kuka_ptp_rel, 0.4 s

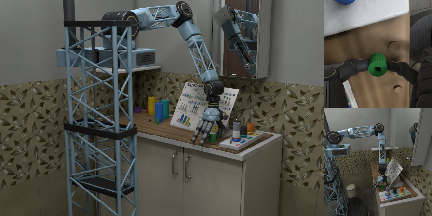R joints -1 79 -33 111 100 33 91, 513 -258 889, -1 0 -100, -94 33 1, 30, tips 0 -29 157, 30 107 171, 0 25 159, -30 110 168. Torso joints 855. Base. Camera -1349 -1188 1493, 81 55 -20, 56 -83 0

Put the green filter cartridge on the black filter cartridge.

PTP_REL {A1 -0.13, A2 -2.34, A3 -1.67, A4 1.31, A5 -2.71, A6 1.10, A7 -4.80}
GRIP(15.3)
SET_index({index_x 0.0, index_y -1.0, index_z 0.4})
SET_ring({ring_x 0.0, ring_y -8.6, ring_z 5.4})
